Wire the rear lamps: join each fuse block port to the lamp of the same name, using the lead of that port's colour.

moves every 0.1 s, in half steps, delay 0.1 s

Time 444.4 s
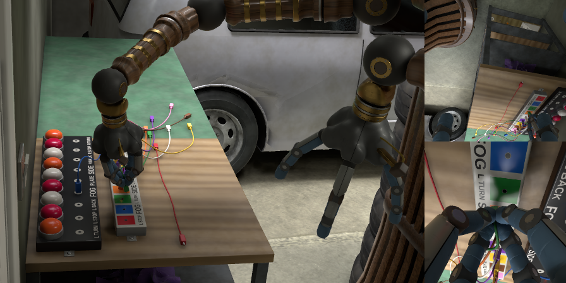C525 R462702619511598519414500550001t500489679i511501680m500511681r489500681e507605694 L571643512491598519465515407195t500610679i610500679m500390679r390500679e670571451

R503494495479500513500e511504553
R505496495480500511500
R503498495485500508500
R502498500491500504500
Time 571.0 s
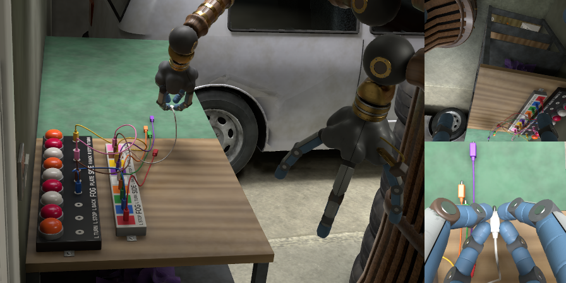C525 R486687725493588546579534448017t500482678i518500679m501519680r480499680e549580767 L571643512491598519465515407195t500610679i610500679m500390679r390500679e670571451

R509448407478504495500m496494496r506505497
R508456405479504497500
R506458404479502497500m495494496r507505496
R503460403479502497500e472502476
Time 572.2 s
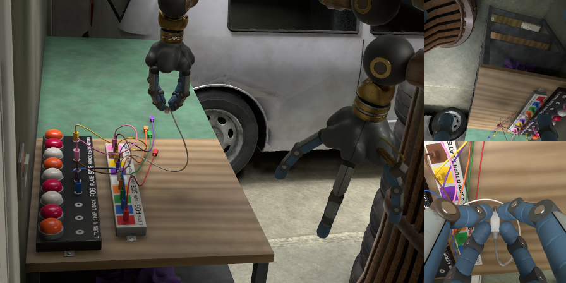C525 R483664659500600503577501436017t500482678i518500679m501519679r481499680e531584749 L571642512491598519465515407195t500610679i610500679m500390679r390500679e670571451

R469484405477502499500e465526455
R461484406477502499500m493491495r509507495e463526449
R454488410479502499500
R447492416479502499500m493490495r510507495
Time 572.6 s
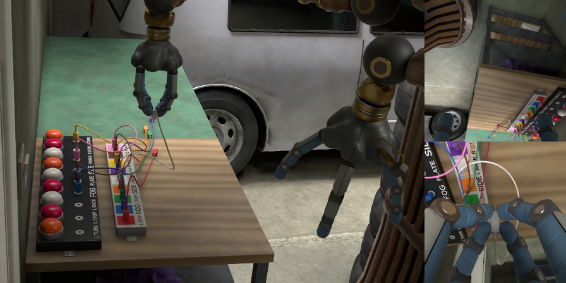C525 R474661638502599487576490435017t500482678i518500679m501519679r481499679e523589738 L571643512491598519465515407195t500610679i610500679m500390679r390500679e670571451

R440498420477502499500
R433506428478502501500m492490495r510508495e473534447
R425516436478504501500e474536444
R421524445480504501500e478544444
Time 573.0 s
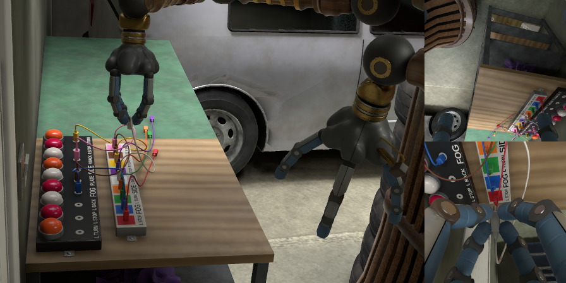C525 R461662622503596474575480437017t500482678i518500679m501519679r481499679e518595729 L571643512491598519465515407195t500610679i610500679m500390679r390500679e670571451

R419540456480502501500r511508494e483554445
R418552466478502501500e488556449
R427566478478504503500m492489494e496566458
R442576489478504503500e502568467
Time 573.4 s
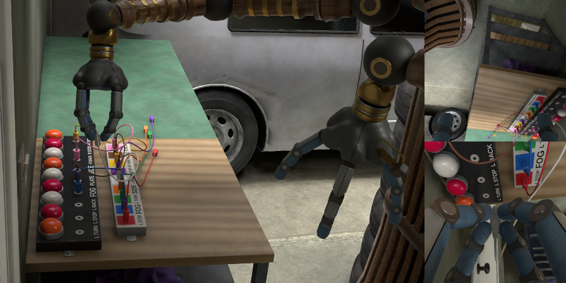C525 R442673611504590457573468440017t500482678i518500679m501519679r481499679e513609715 L571643511491598519465515407195t500610679i610500679m500390679r390500679e670571451

R462576497478504503500m491489494r512509494
R478566503480504503500
R491548506484502502500
R498530507490502502500m491488494
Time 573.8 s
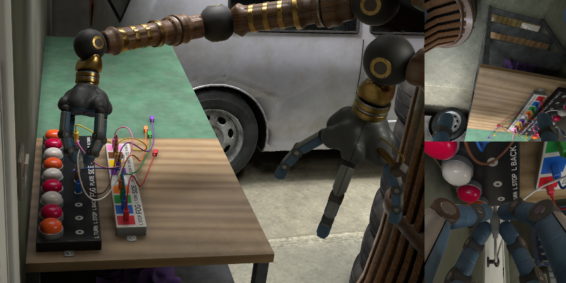C525 R436687609503583445572460444017t500482678i518500679m501519679r481499679e516622712 L571643512491598519465515407195t500610679i610500679m500390679r390500679e670571451

R499514506494502501500
Rr513510493
Rm490488493
hold
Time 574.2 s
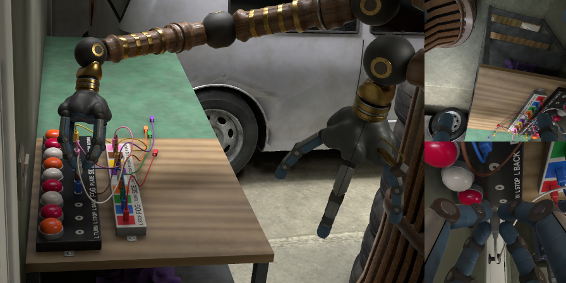C525 R435689609502582442572459444017t500482678i518500679m501519679r481499679e517624713 L571643512491598519465515407195t500610679i610500679m500390679r390500679e670571451

Rm490487493
hold
R503498503
Rr514510492
R503498503
hold
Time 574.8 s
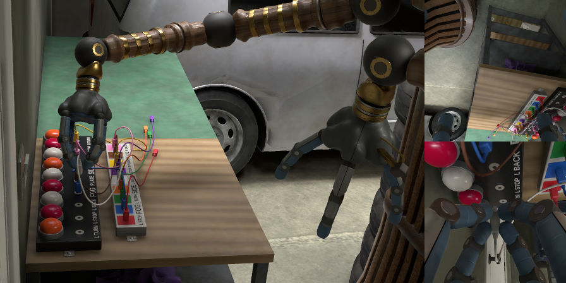C525 R435689610502582443572459444017t500482678i518500679m501519679r481499679e517624713 L571643512491598519465515407195t500610679i610500679m500390679r390500679e670571451

Rm489486492r514511492
hold
R502502501
R502512500500500502500
R501528498e499508486
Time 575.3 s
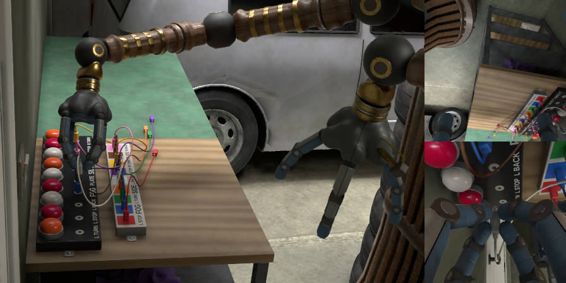C525 R435690609502582443572459444017t500482678i518500679m501519679r481499679e518625713 L571643512491598519465515407195t500610679i610500679m500390679r390500679e670571451

R502546500r515511491e500516484
R502552501m488486492e504524481
R503552503e504526481
R501542504m488485491
